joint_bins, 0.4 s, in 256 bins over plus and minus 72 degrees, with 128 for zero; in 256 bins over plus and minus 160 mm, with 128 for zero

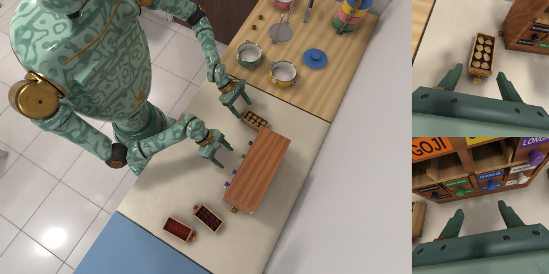R joints 36 4 -52 86 19 -89 78, 554 -17 89, 68 1 -73, 2 -100 0, 72. L joints 24 42 -48 106 26 -64 68, 515 223 64, 71 -8 -70, -12 -99 0, 72. Torso joints 386. Base. Camera 656 -298 1090, -20 30 -93, 86 51 -2

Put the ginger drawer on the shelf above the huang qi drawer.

115 161 136 156 139 136 121 166 128 128 128 128 129 128 127 166 128 128 128 128
